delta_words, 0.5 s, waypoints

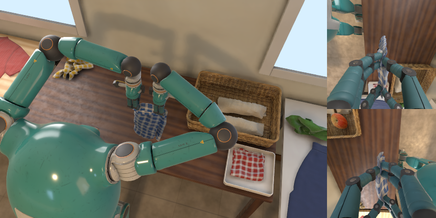R 5 953 678, 2 100 4, -27 5 -96, 0, tips 0 -11 146, 12 6 147, -12 4 147. L -99 951 705, 1 100 5, 28 -5 96, 0, tips 0 9 146, 12 -6 147, -12 -6 147. Base. Camera 2050, 1 81 58, 100 -2 0

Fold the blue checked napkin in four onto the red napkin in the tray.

R right 0 open 1t500509496i500494497m500493497 L right 0t500491496i500507497m500507497 B494419501
